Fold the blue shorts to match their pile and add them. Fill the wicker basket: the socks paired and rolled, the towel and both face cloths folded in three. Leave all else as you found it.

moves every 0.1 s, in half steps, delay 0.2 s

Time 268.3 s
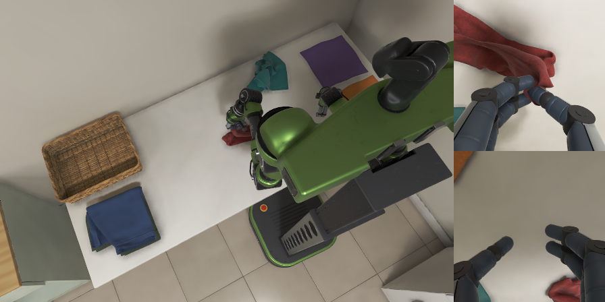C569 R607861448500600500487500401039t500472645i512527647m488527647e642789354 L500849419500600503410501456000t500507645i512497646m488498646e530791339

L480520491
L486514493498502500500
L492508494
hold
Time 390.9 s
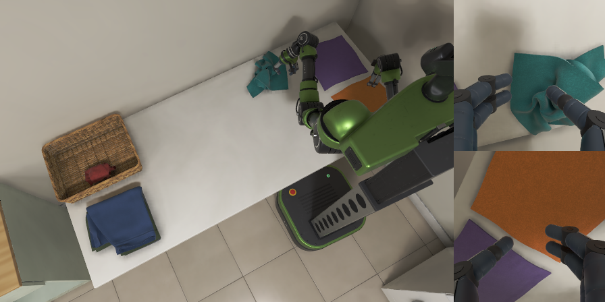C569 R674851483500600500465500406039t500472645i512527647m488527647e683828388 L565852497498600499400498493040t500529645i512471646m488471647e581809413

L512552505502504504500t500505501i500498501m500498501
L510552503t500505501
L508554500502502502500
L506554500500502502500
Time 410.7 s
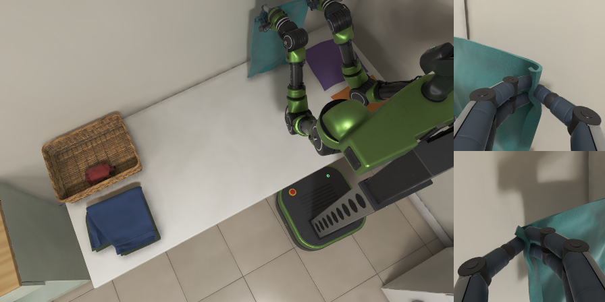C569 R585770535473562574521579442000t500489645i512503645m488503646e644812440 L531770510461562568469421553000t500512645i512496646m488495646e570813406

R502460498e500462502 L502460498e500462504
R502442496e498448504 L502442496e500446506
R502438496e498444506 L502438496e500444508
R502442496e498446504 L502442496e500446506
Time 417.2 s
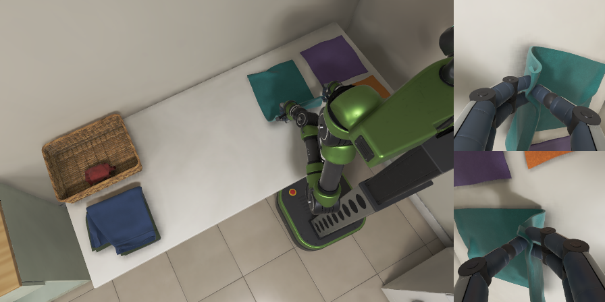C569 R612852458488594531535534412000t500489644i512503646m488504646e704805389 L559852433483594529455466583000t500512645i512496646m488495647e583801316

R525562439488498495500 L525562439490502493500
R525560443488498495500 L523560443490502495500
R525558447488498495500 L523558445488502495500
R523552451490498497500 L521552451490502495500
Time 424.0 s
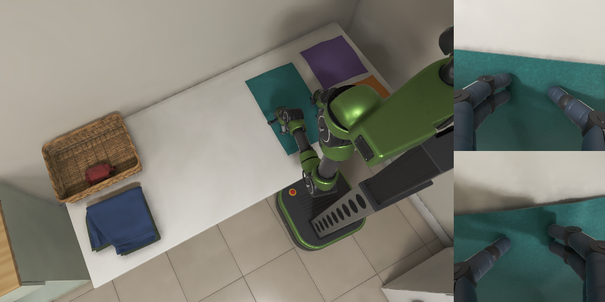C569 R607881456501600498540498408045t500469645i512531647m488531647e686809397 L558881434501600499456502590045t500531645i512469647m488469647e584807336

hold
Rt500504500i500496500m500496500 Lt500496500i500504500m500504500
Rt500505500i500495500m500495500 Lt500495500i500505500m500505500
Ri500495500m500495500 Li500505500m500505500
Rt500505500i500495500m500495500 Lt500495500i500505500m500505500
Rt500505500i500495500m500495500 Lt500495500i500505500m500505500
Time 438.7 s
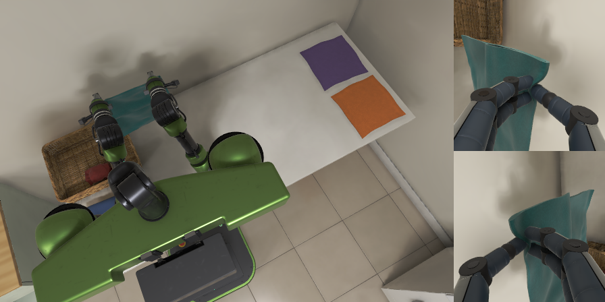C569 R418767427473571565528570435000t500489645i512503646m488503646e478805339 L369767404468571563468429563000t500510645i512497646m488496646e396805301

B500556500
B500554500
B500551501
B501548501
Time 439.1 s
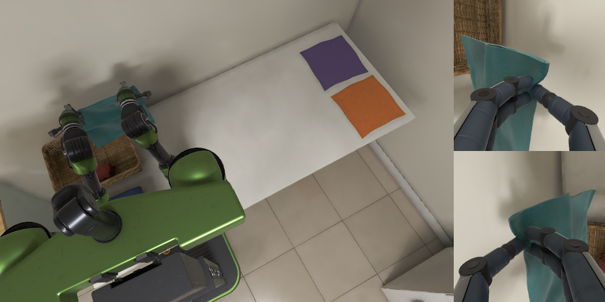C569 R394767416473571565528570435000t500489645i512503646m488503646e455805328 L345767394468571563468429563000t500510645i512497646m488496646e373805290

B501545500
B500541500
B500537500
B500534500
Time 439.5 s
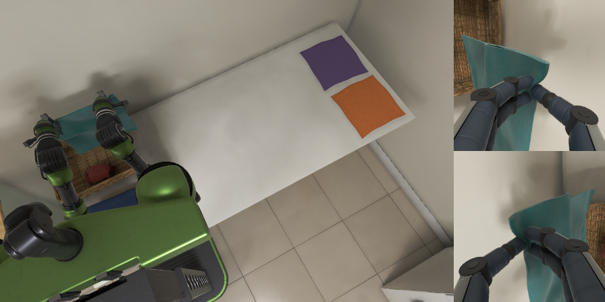C569 R375767407473571565528570435000t500489645i512503646m488503646e435805319 L326767385468571563468429563000t500510645i512497646m488496646e353805281

B500530500
B500526501
B501522501
B500518500
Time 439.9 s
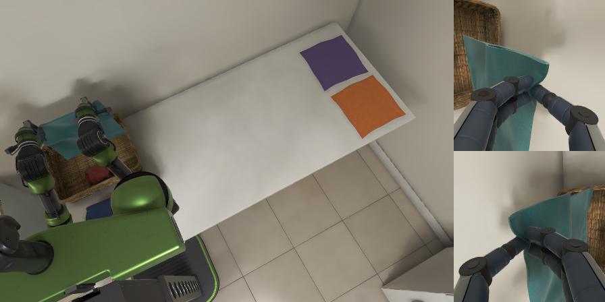C569 R361767401473571565528570435000t500489645i512503646m488503646e422805313 L312767378468571563468429563000t500510645i512497646m488496646e340805275

B500513500
B500509500
B500505500
hold
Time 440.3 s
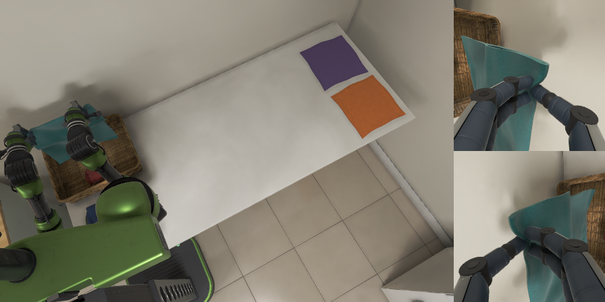C569 R353767398473571565528570435000t500489645i512503646m488503646e414805310 L304767375468571563467429563000t500510645i512497646m488496646e332805272

hold
hold
hold
hold
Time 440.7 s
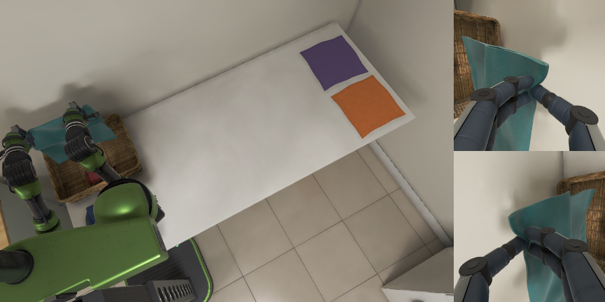C569 R353767397472571565528570435000t500489645i512503646m488503646e413805309 L304767375467571563467429563000t500510645i512497646m488496646e331805271

hold
hold
hold
hold
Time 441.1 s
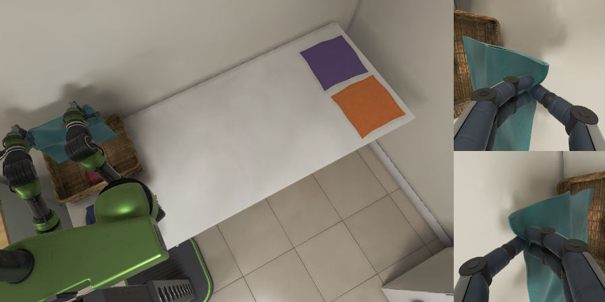C569 R353767397472571565528570435000t500489645i512503646m488503646e413805309 L304767375467571563467429563000t500510645i512497646m488496646e331805271

hold
hold
hold
hold
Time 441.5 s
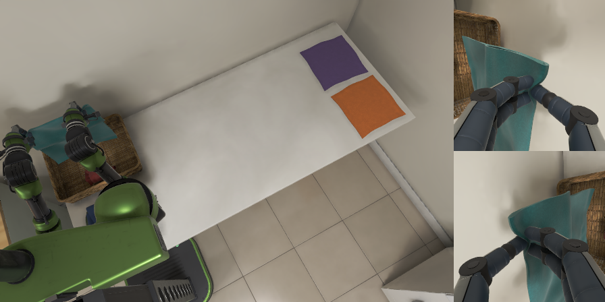C569 R353767397472571565528570435000t500489645i512503646m488503646e413805309 L304767375467571563467429563000t500510645i512497646m488496646e331805271

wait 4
R500504496 L500504496
R498508494498500500500 L498508494498500500500
R496516492 L496514492
R496520492496500498500 L496520492498500498500
R494526492496500498500 L495526490496500498500
R495528490496500498500 L495530490496500498500
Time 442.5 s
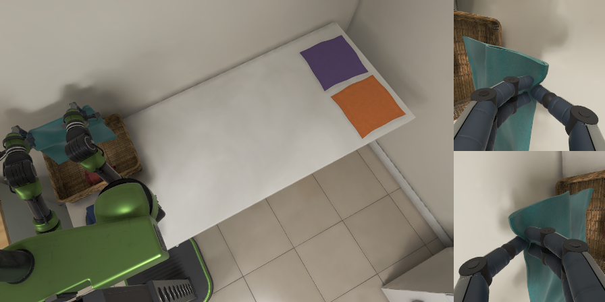C569 R352769397472572564528570434000t500489645i512503646m488503646e414805309 L304769374467571562467430563000t500510645i512497646m488496646e331805270

R493534490496500498500 L495536488494500498500
R493540490494500498500 L495542488494500496500
R493548490492500498500 L493546488492500496500
R495552490492500498500 L493550490492500496500
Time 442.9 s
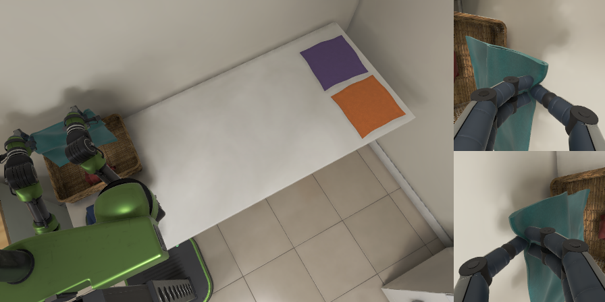C569 R351774396473574562529568433000t500489645i512503646m488503646e415806306 L302774373469573560466432565000t500510645i512497646m488496646e331806266

R494552492492500498500 L494552492492500496500
R496554494492500498500 L496554494492500496500
R498556496492500496500 L498556496492500496500
R500556498492500496500 L500556498494500498500
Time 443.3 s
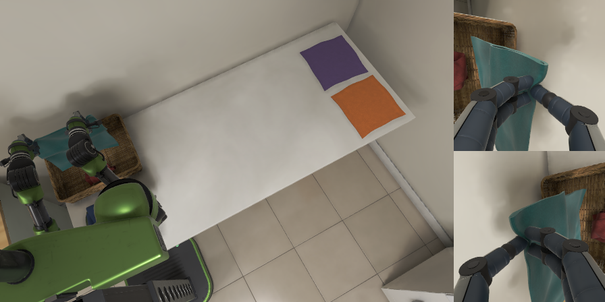C569 R350783394475577559530564429000t500489645i512503646m488503646e418807304 L301783371471577557465436568000t500510645i512497646m488496646e331807262

R500556500494500498500 L500554500494500498500
R500556500494500498500 L500556500494500498500
R500554502494500498500 L498554502494500496500
R498552506494500498500 L498554506494500496500
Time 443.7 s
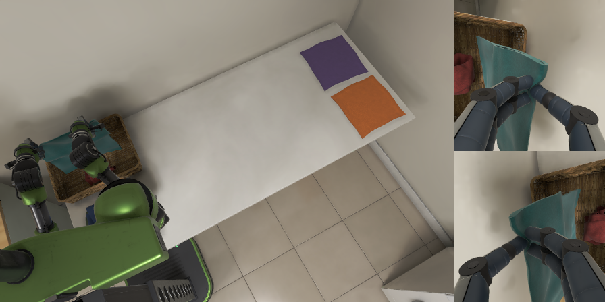C569 R349793394477580555532560426000t500489645i512503646m488503646e420807301 L301793371472580553463440571000t500510645i512497646m488496646e331808258

R495550514494500498500 L493552514494500496500
R491550522494500498500 L491550522494500498500
R486546527494500498500 L486544527494500498500
R486544529494500498500 L486542529494500498500
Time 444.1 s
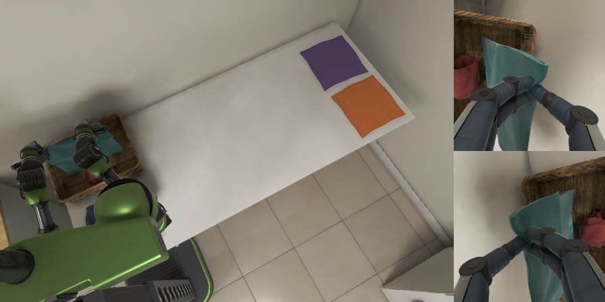C569 R349803395478583552533556424000t500489645i512503646m488503646e422808300 L300803372474583550462444573000t500510645i512497646m488496646e331808256

R484540533492500498500 L484538531494500498500
R484538535494500498500 L484538533494500496500
R484536537494500498500 L482536537494500496500
R482534537494500498500 L482534539494500498500
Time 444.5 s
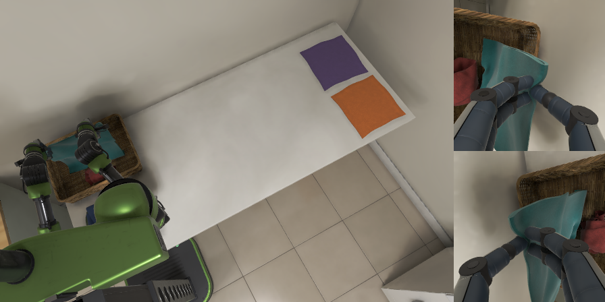C569 R346812401479585548534553422000t500489645i512503646m488503646e420807303 L298812378476585547461447576000t500510645i512497646m488496646e330808260

R482534539494500498500 L482534539494500498500
R482532539494500498500 L482534539494500498500
R482534539494500498500 L482534539494500496500
R482534539494500498500 L482534539494500498500
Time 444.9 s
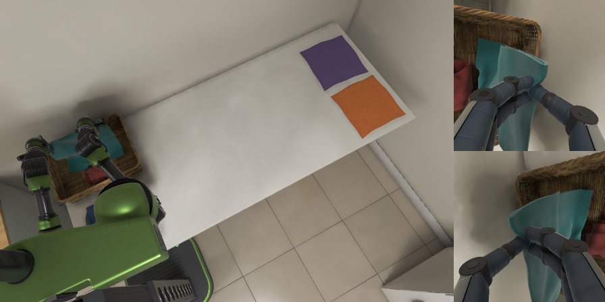C569 R343818408481587545535549420000t500489645i512503646m488503646e415806308 L294819385478587543460451578000t500510645i512497646m488496646e328806266

R482536537494500498500 L482534537494500498500
R484536537494500498500 L482534537494500498500
R484536537494500498500 L482536535496500496500
R484534537494500498500 L484536535496500496500
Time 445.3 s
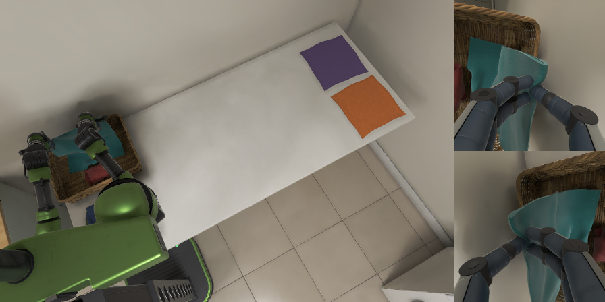C569 R339825415482589541535545418000t500489645i512503646m488503646e411803314 L291825392479589540459455579000t500510645i512497646m488496646e326804273

R484534533496500498500 L484534533496500498500
R486530531496500498500 L486530531496500498500
R486526527496500498500 L486526527496500498500
R489524523 L489522523496500498500
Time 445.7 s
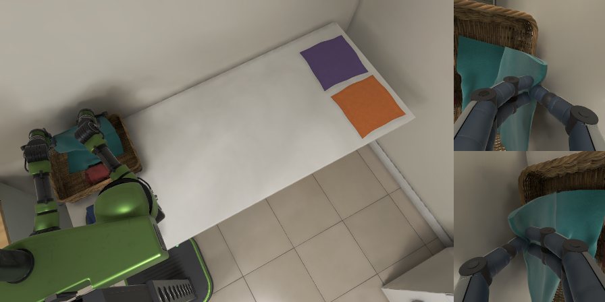C569 R336832422484591538536541416000t500489645i512503646m488503646e407800320 L288832399481591537458459581000t500510645i512497646m488496646e324801280

R491518520498500500500 L491520520
R493516516498500500500 L493516518498500500500
R495512512498500500500 L495512512498500500500
R496510508 L495508510
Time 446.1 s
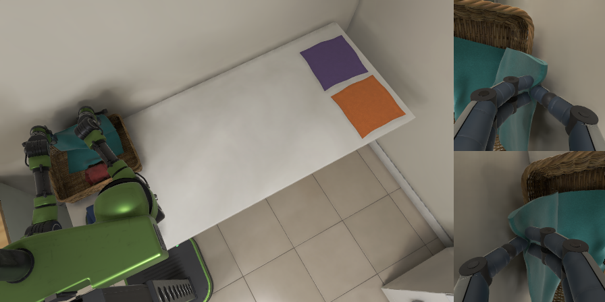C569 R334837427485592536537539415000t500489645i512503646m488503646e404797325 L285837404482592534458461582000t500510645i512497646m488496646e323798286

R498504506
hold
hold
hold
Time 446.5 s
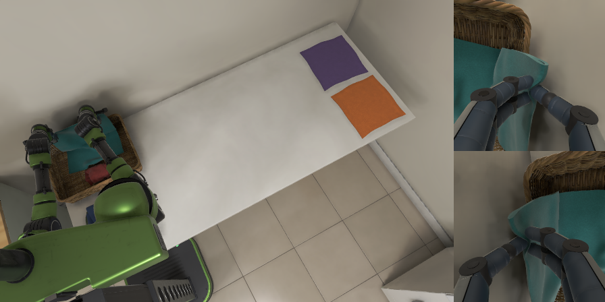C569 R333839429485593535537538415000t500489645i512503646m488503646e402796327 L284839406483593534458462582000t500510645i512497646m488496646e322797288

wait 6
R500500500498500500500 L500500500
R500504502 L498504502498500498500
R498508506498500498500 L496510506
R498514508498500498500 L494512508496500498500
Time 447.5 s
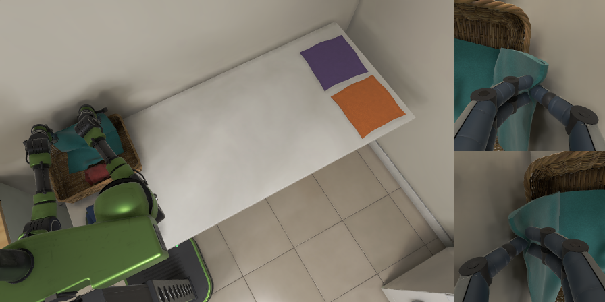C569 R333839429485593534537537415000t500489645i512503646m488503646e402796327 L284839406483593533458462582000t500510645i512497646m488496646e322797288

R497518510496500498500 L494518508
R500520508 L496520506496500498500
R502526504496500500500 L498528502
R504532498 L500530498
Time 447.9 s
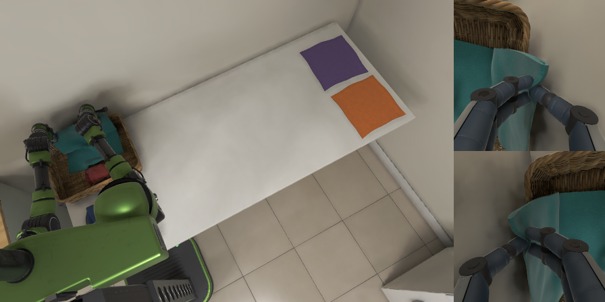C569 R332842431486594532537535414000t500489645i512503646m488503646e401794329 L283842408484594531457465583000t500510645i512497646m488496646e321795291

R504532494 L502530492
R507528488 L505528488
R511524481 L507524478
R514520473 L512520473
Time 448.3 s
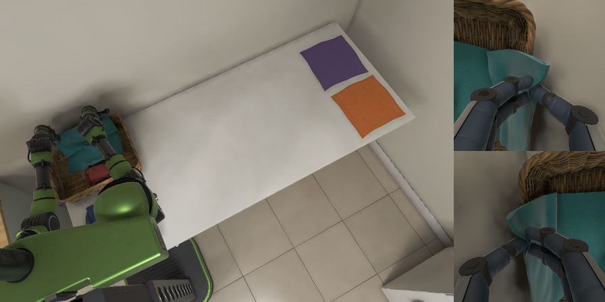C569 R332848431486594531537534414000t500489645i512503646m488503646e400793330 L283848408485594531457466583000t500510645i512497646m488496646e320794292

R516520469 L514518467
R516518467 L516520467
R516520469 L514520469
R516520471 L514520471498500500500
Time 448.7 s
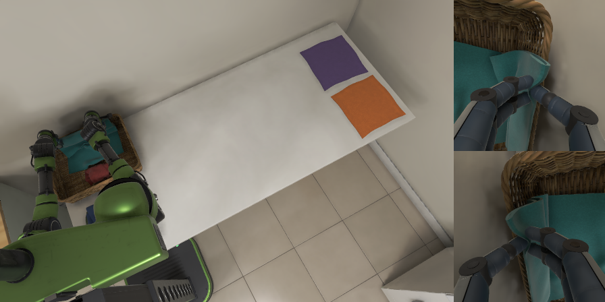C569 R334852427486594531537534414000t500489645i512503646m488503646e403796327 L285852403484594531457466583000t500510645i512497646m488496646e322797288

R514520471498500498500 L514520471
R514520473 L514520471
R514520471 L514522471
R514522473 L514522473498500500500
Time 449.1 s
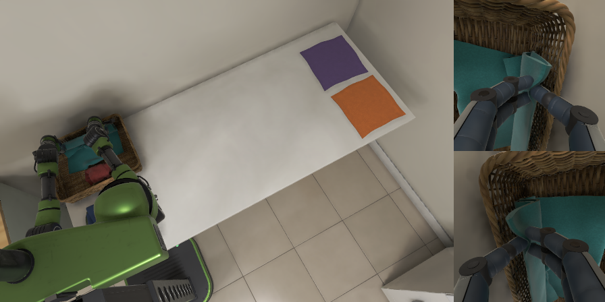C569 R337856421487594531538534414000t500489645i512503646m488503646e405799323 L287856398485594530457466584000t500510645i512497646m488496646e323800283

R514522471 L514522473
R514522473498500500500 L514522473498500498500
R514520473 L514520473
R514522473496500498500 L514520473498500498500
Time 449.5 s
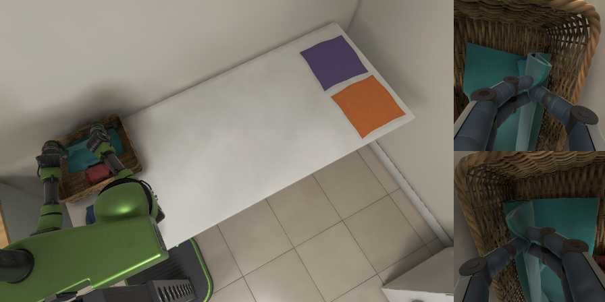C569 R339860417487594530538533413000t500489645i512503646m488503646e408801319 L290860393485594529457467584000t500510645i512497646m488496646e325802279

R514522473 L514522473
R514522473 L514522473498500498500
R511522475498500500500 L511522475
R511518479498500500500 L509518476498500500500
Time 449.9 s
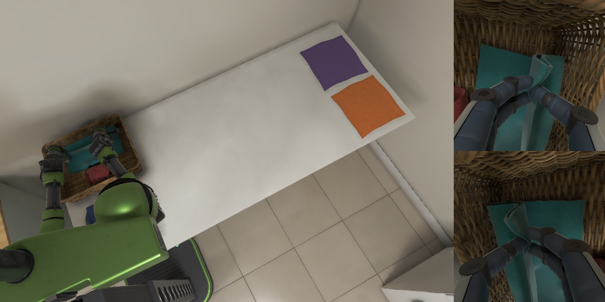C569 R341864412488595529538531413000t500489645i512503646m488503646e410802316 L292864389486595528457469584000t500510645i512497646m488496646e326803275

R509516480 L509514480498500500500
R507512482498500500500 L509514482
R505508486 L507510486498500500500
R505506490 L505506490
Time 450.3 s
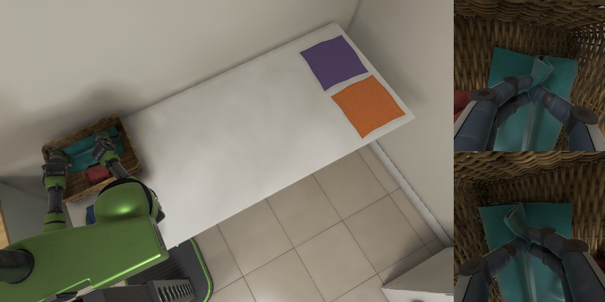C569 R343868408488595528538530413000t500489645i512503646m488503646e412804313 L294868385486595527456470585000t500510645i512497646m488496646e327804272

hold
hold
hold
R502504494 L502504496
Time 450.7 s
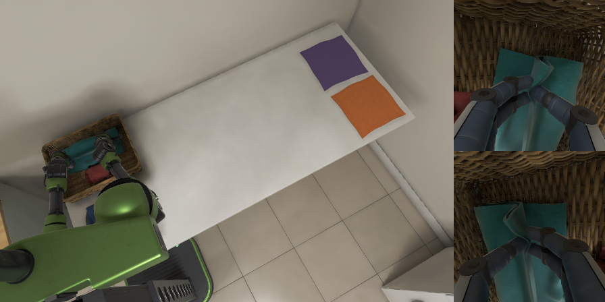C569 R343869407488596527538530412000t500489645i512503646m488503646e413804312 L294869384486596526457470585000t500510645i512497646m488496646e327805271

R505508490 L504508492
R507514486502500500500 L507514486502500500500
R509516482504500502500 L509516482504500502500
R509518480506500502500 L509518478506500502500
R509516478506500502500 L511518479506500502500
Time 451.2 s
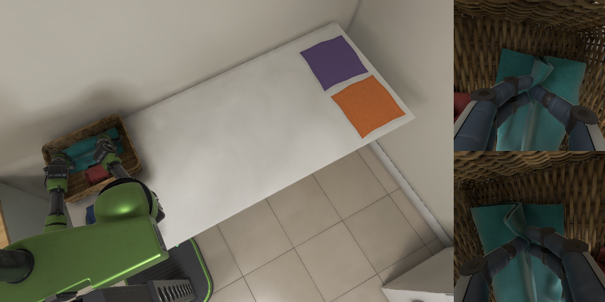C569 R344870406488595527538530413000t500489645i512503646m488503646e413804311 L295870383487595527456470585000t500510645i512497646m488496646e327805270

R511516479508502502500 L511518479508498504500
R511516479508502502500m500476486 L511516479508498504500
R509514480508500502500 L509514480508500504500
R507512482506500502500 L509510484
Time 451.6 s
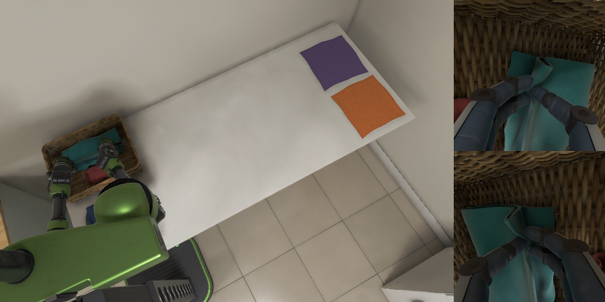C569 R345874402487594531537533413000t500489645i512503646m488503646e416806308 L297874379485594530457466584000t500510645i512497646m488496646e328806265

L505506488
R502502494
hold
hold
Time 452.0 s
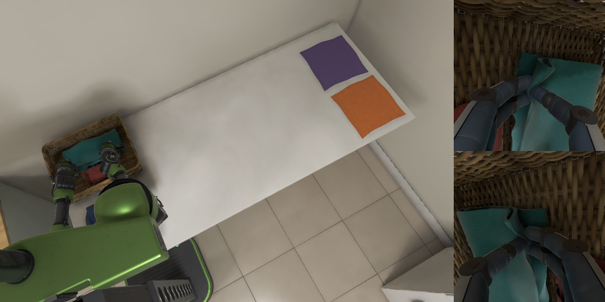C569 R346876400486593534537537415000t500489645i512503646m488503646e418807305 L298876377483593533458463583000t500510645i512497646m488496646e329807262

hold
R502496498t500530481i500477486m500477486 L502496498t500469481i500524486m500524486
R502496496t500520489i500488492m500488492 L502496496t500480488i500513492m500513492
R502494496t500497498i500510499m500510499 L502494496t500503498i500490499m500491499
R502494496t500481500i500523500m500523500 Lt500520500i500477500m500477500
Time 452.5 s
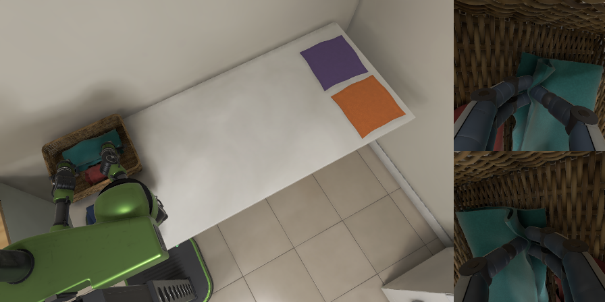C569 R347876400486593534537537415000t500489645i512503646m488503646e418807305 L298876377483593533457463583000t500510645i512497646m488496646e329807262

R502494496t500477502i500527501m500526501 L502494496t500524501i500473500m500474500
R502494496t500481502 L502494496i500479501m500479501
R500494496t500493500i500509500m500509500 L502494496t500507500i500490500m500491500
R500494496t500499500i500502500 L502494496i500498500
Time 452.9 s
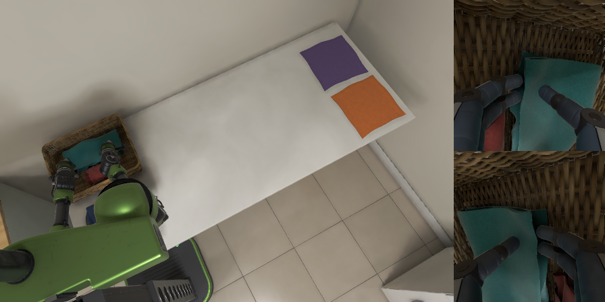C569 R347875399486593534537537415030t500475645i512522646m488522646e419807304 L298875376483593533457463583029t500525645i512478646m488478646e330807261

R502494496 L502494496
R502494496 L502494496
R504484496496500500500 L502486494498500498500
R502474494492500498500 L502474494494500498500
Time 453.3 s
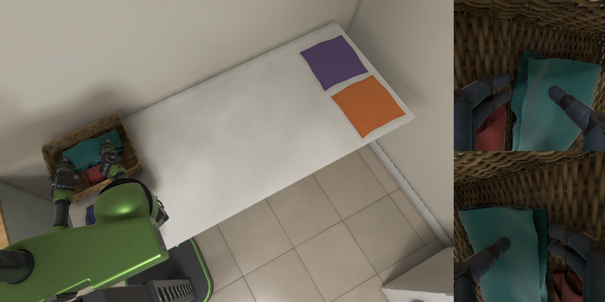C569 R347875399486593534537537415046t500468645i512531646m488531646e419807304 L298875376483593533458463583046t500532645i512469646m488469646e330807260

R504456494486500495500 L502456492488500493500
R504444492484500493500 L504442492484500491500
R504434492486500493500 L504434492484500493500
R503432490488498495500 L506432492488500495500
